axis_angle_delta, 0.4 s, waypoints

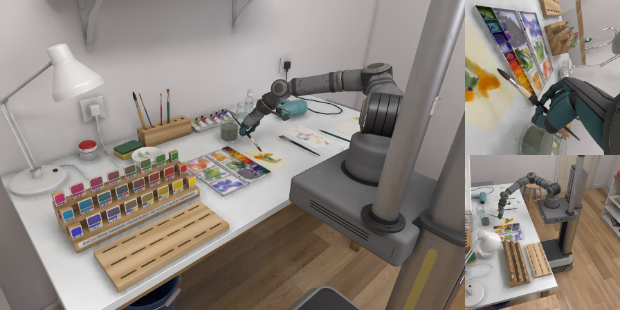R 567 -21 74, 45 -10 -89, 8 99 -7, 0, tips 15 29 90, 16 46 92, 5 37 54. Base. Camera -274 776 634, 66 -57 -49, -65 -76 2

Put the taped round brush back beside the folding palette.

position: 0.7 6.0 -2.3; rotation: -0.17 0.95 -0.26 19.0; thumb: 0.0 0.3 -0.1; index: 0.0 -0.3 -0.2; middle: 0.0 0.0 -0.1
